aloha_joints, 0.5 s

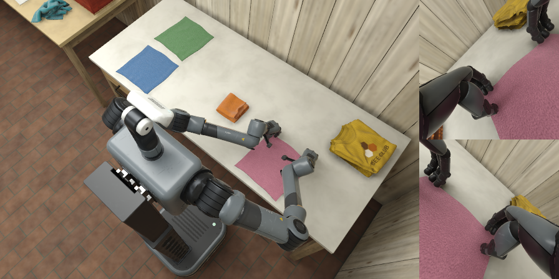R joints 22 63 -57 92 25 -31 56, 576 -332 829, 1 0 -100, 100 7 1, 31, tips 17 23 123, 26 71 125, 6 70 124, -15 71 121. L joints 41 -3 -63 53 3 -54 64, 590 -133 823, 0 1 -100, -98 20 0, 32, tips 17 -22 124, 26 -71 125, 6 -70 125, -15 -71 121. Torso joints 762. Base. Camera -95 -410 2230, 30 32 -90, 66 -75 -4
[0.723, -0.053, -1.101, 0.931, 0.050, -0.948, 1.109, 0.33, 0.017, -0.022, 0.124, 0.026, -0.071, 0.125, 0.006, -0.070, 0.125, -0.015, -0.071, 0.121, 0.387, 1.101, -1.003, 1.600, 0.441, -0.544, 0.983, 0.33, 0.017, 0.023, 0.123, 0.026, 0.071, 0.125, 0.006, 0.070, 0.124, -0.015, 0.071, 0.121, 0.762, 0.000, 0.000, 0.000]

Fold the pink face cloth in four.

[0.728, -0.058, -1.108, 0.911, 0.053, -0.934, 1.114, 0.33, 0.017, -0.022, 0.124, 0.026, -0.071, 0.125, 0.006, -0.071, 0.125, -0.015, -0.071, 0.121, 0.385, 1.089, -1.004, 1.586, 0.431, -0.540, 0.983, 0.32, 0.017, 0.023, 0.123, 0.026, 0.071, 0.125, 0.006, 0.071, 0.125, -0.015, 0.071, 0.121, 0.762, 0.000, 0.000, 0.000]
